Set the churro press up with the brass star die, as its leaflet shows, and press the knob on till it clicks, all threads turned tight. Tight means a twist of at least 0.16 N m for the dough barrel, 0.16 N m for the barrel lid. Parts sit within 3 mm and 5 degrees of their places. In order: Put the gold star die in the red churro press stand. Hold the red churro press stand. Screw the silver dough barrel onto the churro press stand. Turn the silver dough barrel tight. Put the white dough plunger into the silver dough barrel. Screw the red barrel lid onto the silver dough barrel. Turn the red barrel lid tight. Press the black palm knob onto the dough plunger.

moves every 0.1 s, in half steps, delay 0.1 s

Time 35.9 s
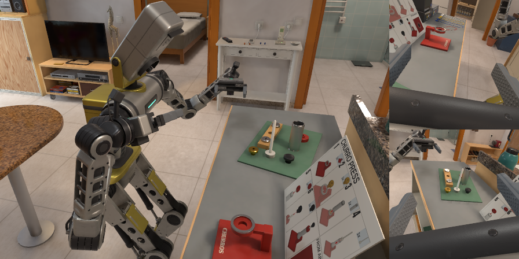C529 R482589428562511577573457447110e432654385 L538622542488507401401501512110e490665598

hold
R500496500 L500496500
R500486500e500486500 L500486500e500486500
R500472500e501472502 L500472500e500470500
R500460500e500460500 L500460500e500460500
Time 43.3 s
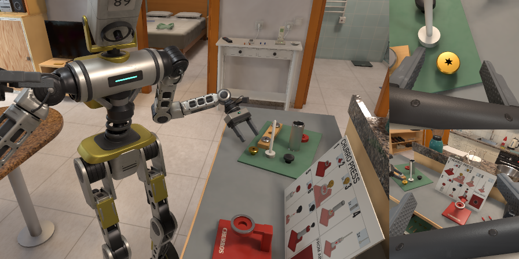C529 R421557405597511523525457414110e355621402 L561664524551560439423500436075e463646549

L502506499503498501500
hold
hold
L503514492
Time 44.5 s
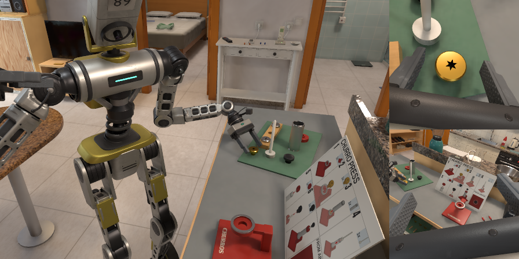C529 R421557405597511523525457414110e355621402 L565675519552561440424500435075e465648544

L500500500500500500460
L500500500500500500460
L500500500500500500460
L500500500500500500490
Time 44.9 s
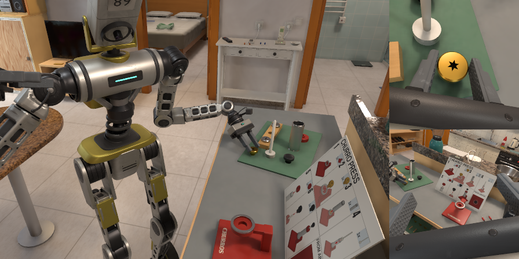C529 R421557405597511523525457414110e355621402 L565675519552561440424499435042e465648544

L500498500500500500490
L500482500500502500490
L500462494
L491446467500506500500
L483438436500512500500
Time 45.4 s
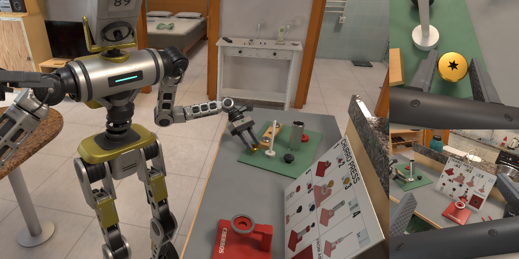C529 R421557405597511523525457414110e355621402 L565671519551561440424499435043e466648545

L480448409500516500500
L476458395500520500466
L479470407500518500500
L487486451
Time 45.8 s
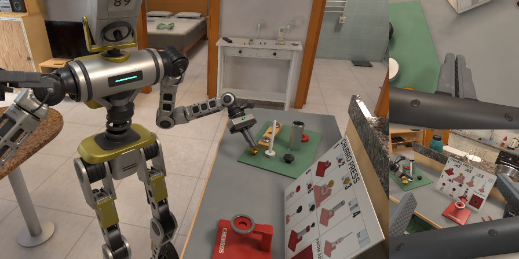C529 R421557405597511523525457414110e355621402 L560659498543562434416500446000e469649543

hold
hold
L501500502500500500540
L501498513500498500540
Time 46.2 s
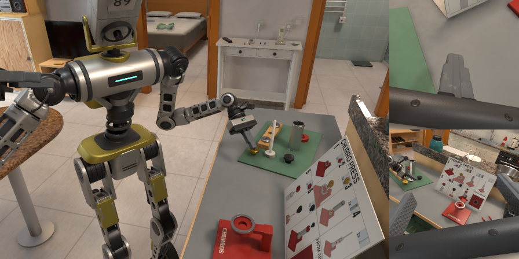C529 R421557405597511523525457414110e355621402 L559658494541562433415500448000e470650541

L504498533500496500540
L506512564500492500538
L510526591500486500500
L511530599500484500500
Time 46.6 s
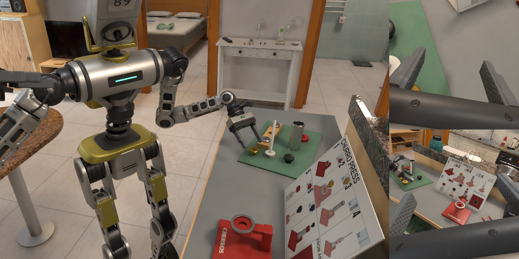C529 R421557405597511523525457414110e355621402 L560659502544562434417500445075e468649544

L510530593500486500500
L509524567500490500500
L505516539500494500500
L502506516
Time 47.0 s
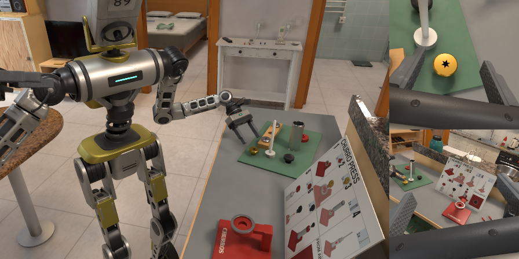C529 R421557405597511523525457414110e355621402 L562665522550561439423500436075e464646548

hold
hold
hold
L505516491
L511534485502500499500
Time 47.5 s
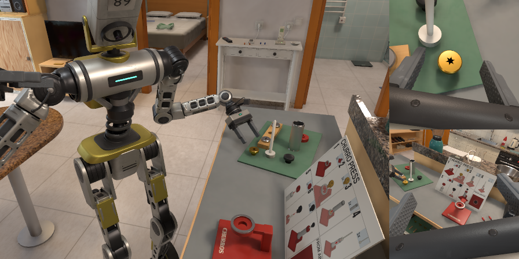C529 R421557405597511523525457414110e355621402 L562665523551561439423500436075e464646549

L513540484
L513536484
L510526487
L506516493
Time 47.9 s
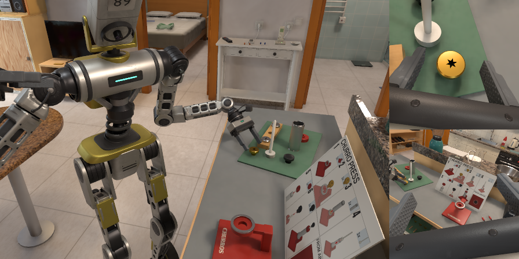C529 R421557405597511523525457414110e355621402 L565672520551562440423500436075e466648545

L501508497
hold
L500500500
hold
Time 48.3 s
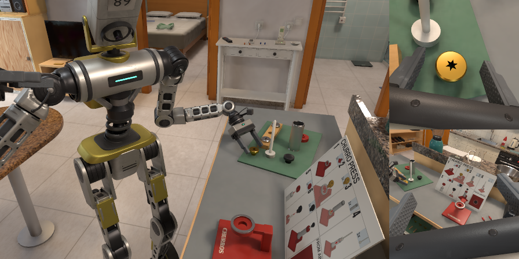C529 R421557405597511523525457414110e355621402 L566675519551562440423500436075e466648544

L500500500500500500460
L500500500500500500460
L500500500500500500460
L500500500500500500460
L500498500500500500490
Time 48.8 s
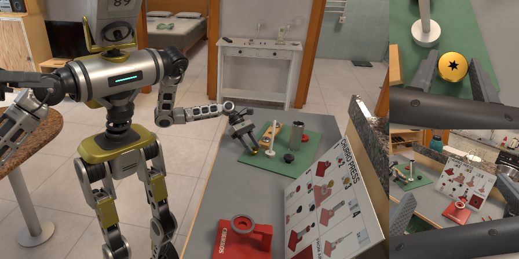C529 R421557405597511523525457414110e355621402 L566675519551562440423500436042e466648544

L499482498500500500490
L499462492500502500490
L493446466500504500500
L486440437500508500500
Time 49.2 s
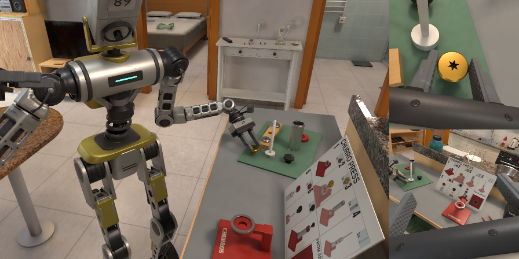C529 R421557405597511523525457414110e355621402 L566673518550562440423500436042e467648545

L478446410500512500500
L474456396498516501500
L474466390497516499500
L473470388499516498500
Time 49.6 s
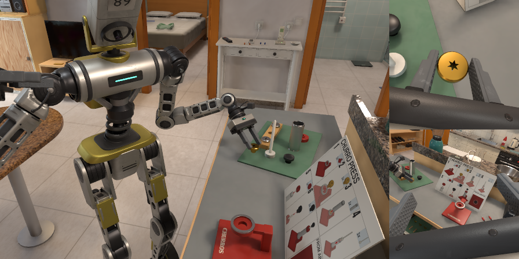C529 R421557405597511523525457414110e355621402 L561660500545562436418500443042e469650542

L471474387500518500500
L471476389498520501500
L473480388498520501500
L473482386500518500500
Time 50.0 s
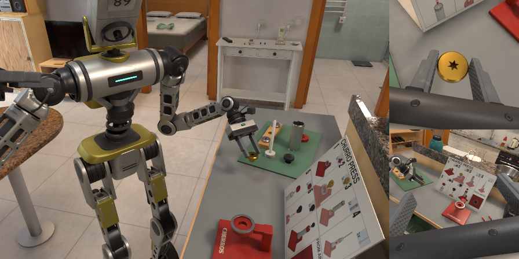C529 R421557405597511523525457414110e355621402 L555654475536562430411500454042e473652533

L471482387500518500500
L471482387500520500500
L471484389498520501500
L471486389498518501500
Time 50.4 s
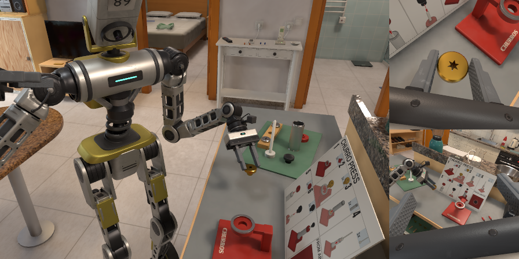C529 R421557405597511523525457414110e355621402 L549651453527562426406500466042e480654520

L471488387500518500500e531494441
L471488387500518500500e538490449
L471490389500516500500e535486446
L472494391498514501500e529484443
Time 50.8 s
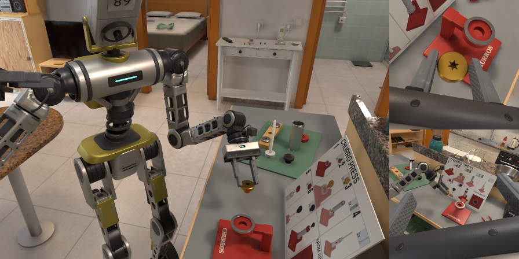C529 R421557405597511523525457414110e355621402 L542648424515562423402500481042e488652506

L474500396498512501500e513482439
L478508412497510499500
L484514444
L493518477500502500500
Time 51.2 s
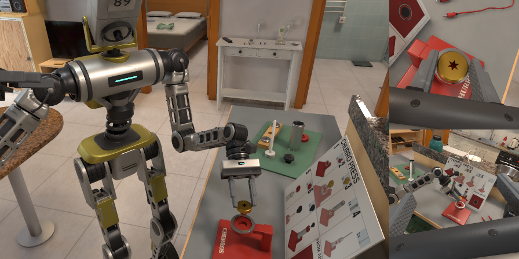C529 R421557405597511523525457414110e355621402 L537648404508562422401500490042e491648494

L500512496
hold
hold
L498500501
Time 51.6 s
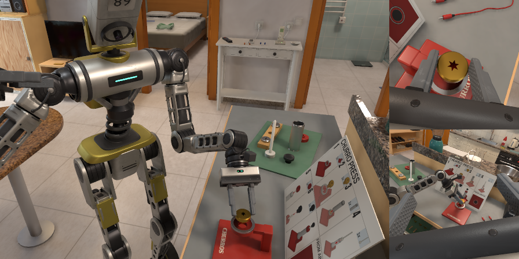C529 R421557405597511523525457414110e355621402 L535651399507562422400500492042e491648492

L500502500
L501510502498500501500
L503518503
L503524503
L501524502
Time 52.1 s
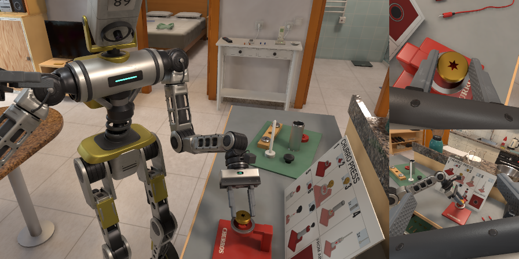C529 R421557405597511523525457414110e355621402 L536653399506561421400500492042e490649493

L500522500
L500516500
hold
hold
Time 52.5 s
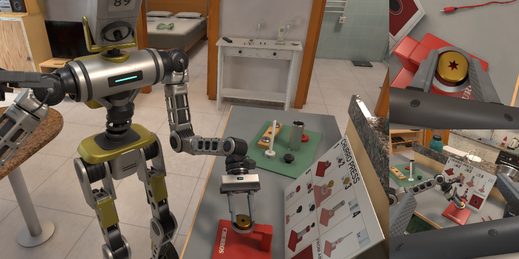C529 R421557405597511523525457414110e355621402 L536658399506562421400500492042e489649495

hold
L500500500500500500540
hold
hold
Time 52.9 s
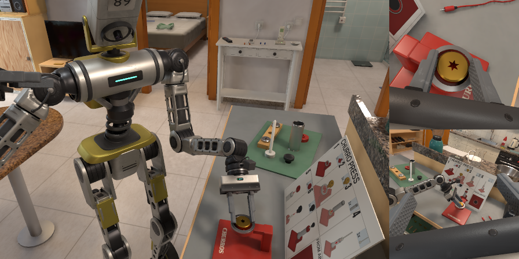C529 R421557405597511523525457414110e355621402 L536658399507561421400500492045e489649495

hold
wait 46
L500490500500502500500
L501470502501502497500
L512452519506504489500
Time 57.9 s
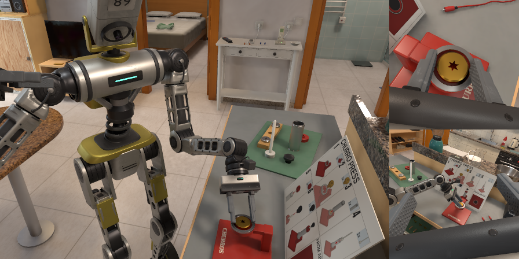C529 R421557405597511523525457414110e355621402 L536657399506561421400500492064e489649495

L530438549514510475500
L549440575519514467500e567496529
L561454594523518461500
L566470607529522459500
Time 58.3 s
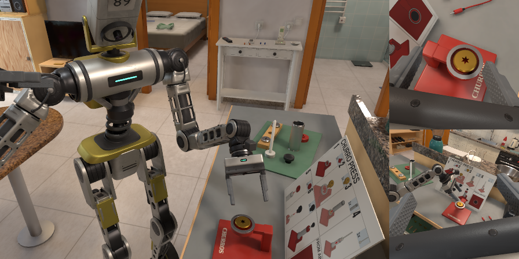C529 R421557405597511523525457414110e355621402 L540647406511566425401513497082e498648497

L567480611533526459500
L568486613539530461500
L569490615541534462500e579468581
L569494615541536467500e572460586
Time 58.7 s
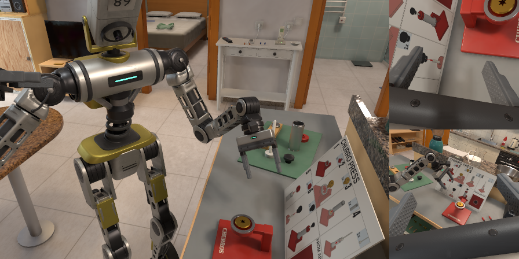C529 R421557405597511523525457414110e355621402 L556640433522578441413543525082e515645511

L569498617543538472500
L567500616544542476500e558444587
L564502614544546481500e556428600
L564500614542546488500e547420598
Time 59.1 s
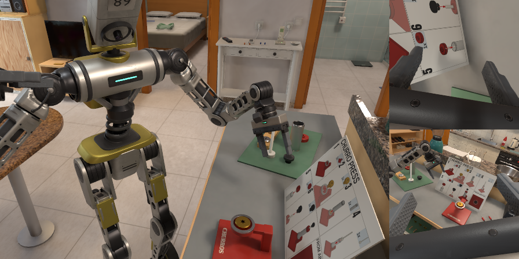C529 R421557405597511523525457414110e355621402 L570639455526587458434548558082e529635530

L562502615540548493500e538412591
L562502613537548496500e525418576
L562502613533548502500
L561502612530548505500
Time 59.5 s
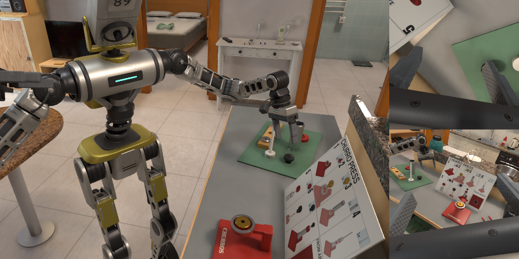C529 R421557405597511523525457414110e355621402 L584640480523595478466529589082e538617550

L561504612527548509500
L561506612521546511500
L561508612518542512500
L559512606513538512500
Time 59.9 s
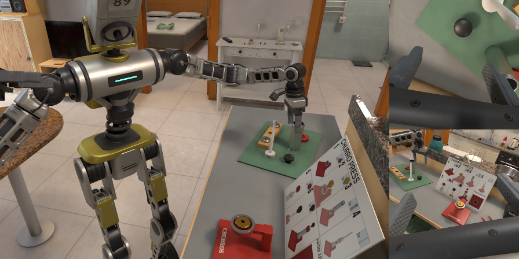C529 R421557405597511523525457414110e355621402 L600641508510599493504507600082e540605557

L555514597509534512500
L542518574507524508500
L524520544506514504500
L510516520503508501500
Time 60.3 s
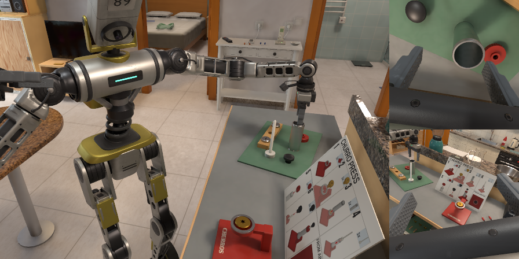C529 R421557405597511523525457414110e355621402 L611644529501600498528501596082e544598554

L504508505
hold
hold
hold
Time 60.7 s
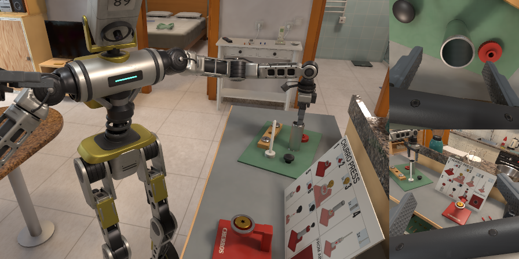C529 R421557405597511523525457414110e355621402 L613646532500600499531501595082e544599553

hold
L499516503
L498534505503500501500
L498542505
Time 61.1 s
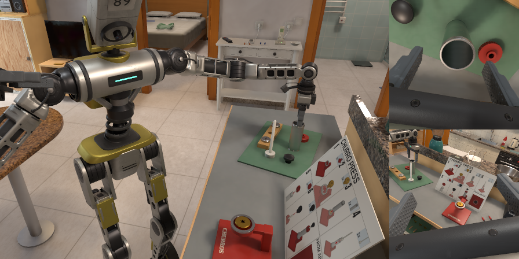C529 R421557405597511523525457414110e355621402 L612648532500600500531500595082e544599554

L500540504
L501530502
L500520500
hold
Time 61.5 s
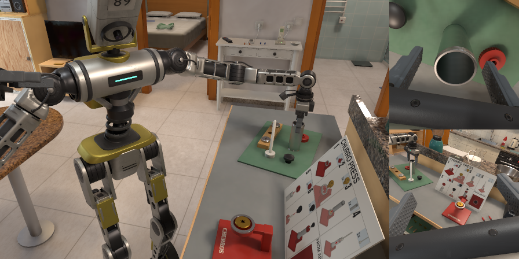C529 R421557405597511523525457414110e355621402 L612655533499600501531500595082e543602553

L500502500
L500500500
hold
L500500500500500500460
L500500500500500500460
L500500500500500500460
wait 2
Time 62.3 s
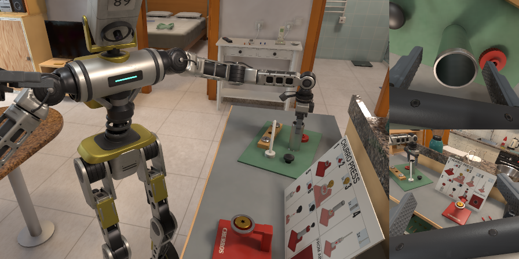C529 R421557405597511523525457414110e355621402 L612657533500600501531499595081e543603553

L500500500500500500460
L500500500500500500490
L500500500500500500490
L500498500500498500490
L500480500500494500500
L499456496500488500500
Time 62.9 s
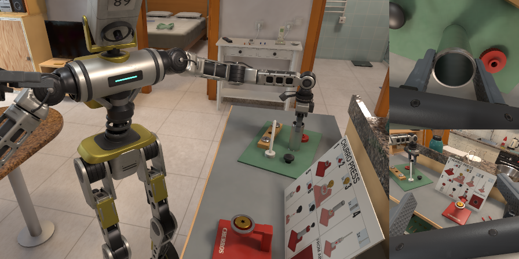C529 R421557405597511523525457414110e355621402 L612656533499600500530500595050e543603553

L490428480499484498500
L478412459500482500500
L464416437500478500500e504478505
L453430418500476500500e506472504
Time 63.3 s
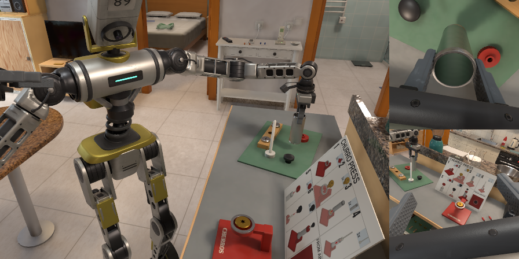C529 R421557405597511523525457414110e355621402 L610642528500600501519499598050e544599554

L446446405500474500500e508470499
L441458399498470501500e512480487
L439470393498468501500e515494473
L438478391498468501500e518500463
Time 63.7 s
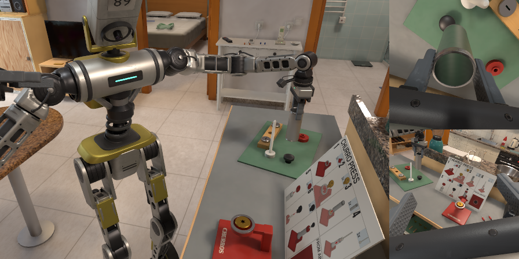C529 R421557405597511523525457414110e355621402 L598630508500600501499499600050e545593554

L438484391498468501500e522498453
L440486390498466501500e522498446
L440488390498466501500e522494440
L438492391498466501500e521490434
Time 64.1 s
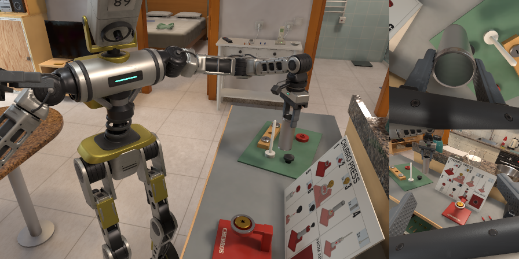C529 R421557405597511523525457414110e355621402 L585626485500600501474499597050e550593544

L438496391498464501500e519488428
L438496391500464500500e516484421
L438496391500466500500e511482414
L439498393498466501500e505486414
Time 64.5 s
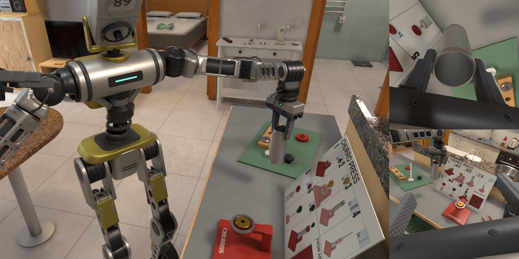C529 R421557405597511523525457414110e355621402 L571625461500600501449499586050e554590527

L439500393498466501500e498488408
L439500393500466500500e492484402
L438500391499468498500e483486397
L439500393499472498500
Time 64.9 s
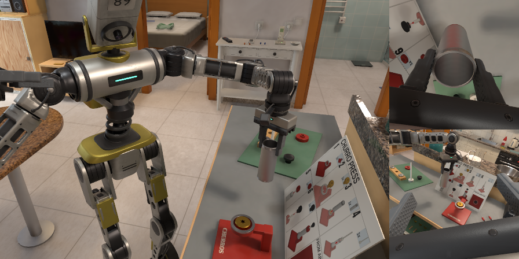C529 R421557405597511523525457414110e355621402 L557625437499600501429499570050e554587506

L439504393498474501500
L440508395498474501500
L444512402499478498500
L451516414499482498500
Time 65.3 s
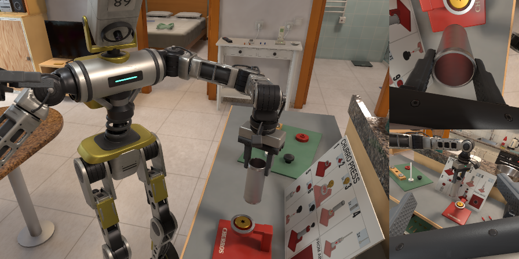C529 R421557405597511523525457414110e355621402 L545626416499600501417499556050e545586483

L467520444498488501500
L486522475
hold
L500504500500500500500
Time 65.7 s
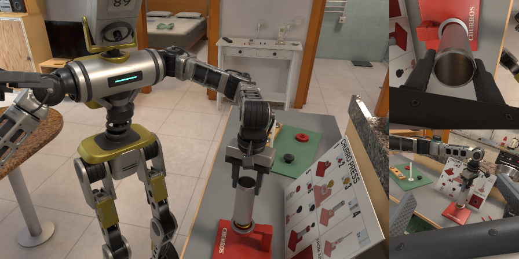C529 R421557405597511523525457414110e355621402 L535630400499600501411499546050e537587471

hold
hold
L505506502
L507512502499500498500
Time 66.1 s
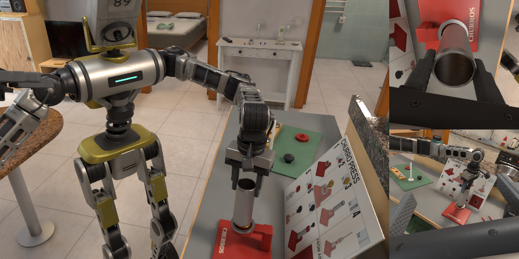C529 R421557405597511523525457414110e355621402 L535631400500600501411499546050e537588471

L505516502
L501518502500508500500
L500512500500546500500e501500504
L500504500500586500500e503490501
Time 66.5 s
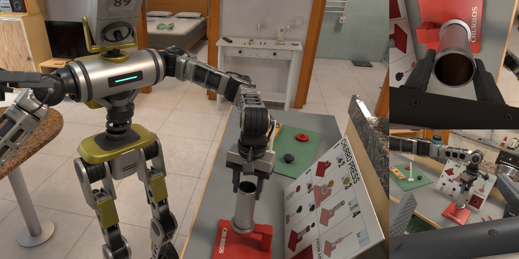C529 R421557405597511523525457414110e355621402 L536634401500600500411500546050e537589472

L502502499500604500500
L502502499500608500500
L502502499502610499500
L502502499502610499500
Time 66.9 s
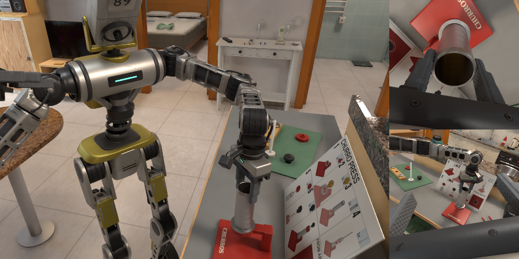C529 R421557405597511523525457414110e355621402 L536634401500600500466500594050e538588473

L502502499502610499500e500492500
L502502499502608499500
L501502497502608499500
L501502497502610499500e499490496
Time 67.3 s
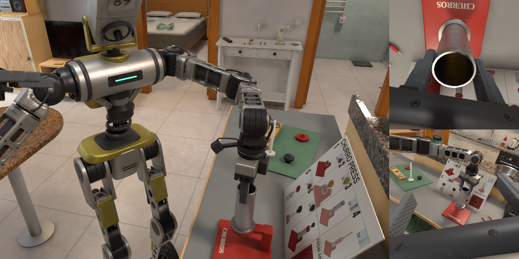C529 R421557405597511523525456414110e355621402 L536635401500600499546500589050e538587473

L501502497502610499500
L499502498501610497500
L499502498501610497500
L499502498501610497500
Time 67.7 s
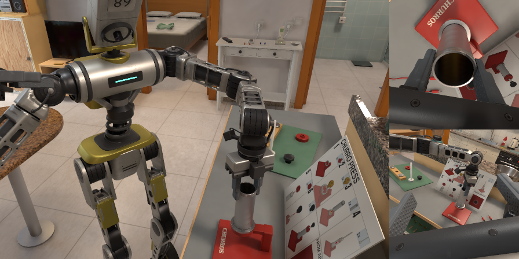C529 R421557405597511523525456414110e355621402 L536635401500600500594501535050e538586473

L499502498499608498500e501494502
L499502498499608498500
L497502499499610498500
L497502499499610498500
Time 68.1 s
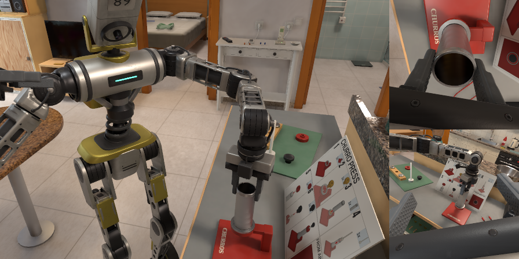C529 R421557405597511523525456414110e355621402 L536635401499600500584501446050e538585473

L497502499499610498500e502490499
L497502499499610498500
L498502501499608498500
L498502501499608498500
